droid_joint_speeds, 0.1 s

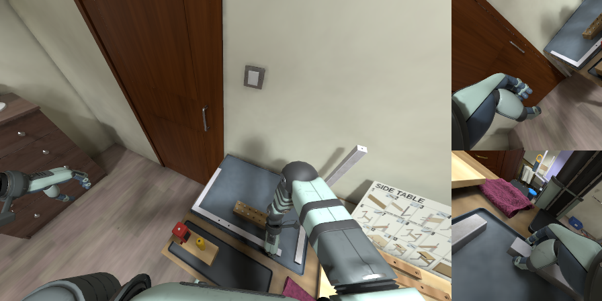R joints 87 -10 -7 89 -15 -37 -139, 270 -199 20, -11 -28 -95, -93 38 -1, 15, tips 13 19 105, 13 57 106, 5 37 63, -8 34 56. L joints 99 114 115 119 83 -21 -99, 298 466 406, 2 0 -100, -94 34 -1, 30, tips 12 -18 105, 18 -61 106, 3 -60 106, -10 -62 103. Torso joints 829. Base. Head 6 48. Camera 132 10 821, 67 6 -74, 10 -100 0

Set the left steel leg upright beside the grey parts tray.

[0.00, 0.00, 0.00, 0.00, 0.00, 0.00, 0.00, 0.85, 0.000, 0.000, 0.000, 0.000, 0.000, 0.000, 0.000, 0.000, 0.000, 0.000, 0.000, 0.000, 0.00, 0.00, 0.00, 0.00, 0.00, 0.00, 0.00, 0.63, 0.000, 0.000, 0.000, 0.000, 0.000, 0.000, 0.000, 0.000, 0.000, 0.000, 0.000, 0.000, 0.000, 0.000, 0.000, 0.00, 0.00, 0.00]
